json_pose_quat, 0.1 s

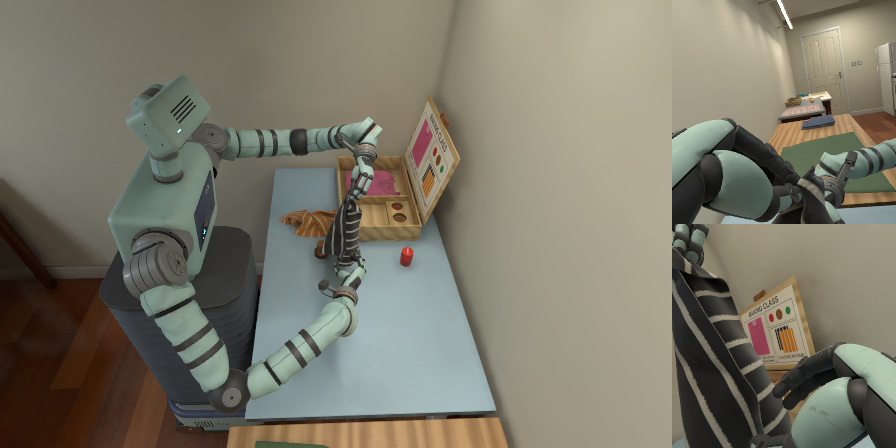R 470 -55 208, -34 90 -26, 90 39 17, 35, tips 13 16 104, 18 63 105, 3 63 106. L 486 28 377, -45 -53 -72, -42 84 -35, 0, tips 12 -38 103, 17 -46 105, 4 -41 104. Base. Camera 411 -762 1042, 3 72 -70, 100 -3 2
{"right": {"position": [0.470, -0.055, 0.208], "rotation": [0.468, -0.389, -0.691, -0.390], "gripper": 0.035, "thumb": [0.013, 0.016, 0.104], "index": [0.018, 0.063, 0.105], "middle": [0.003, 0.063, 0.106]}, "left": {"position": [0.486, 0.028, 0.377], "rotation": [0.288, 0.155, -0.914, 0.239], "gripper": 0.000, "thumb": [0.012, -0.038, 0.103], "index": [0.017, -0.046, 0.105], "middle": [0.004, -0.041, 0.104]}, "base": [0.000, 0.000, 0.000]}

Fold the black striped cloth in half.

{"right": {"position": [0.469, -0.051, 0.207], "gripper": 0.036, "thumb": [0.013, 0.015, 0.104], "index": [0.018, 0.064, 0.105], "middle": [0.003, 0.062, 0.105]}, "left": {"thumb": [0.014, -0.051, 0.098], "index": [0.017, -0.035, 0.101], "middle": [0.003, -0.039, 0.103]}}
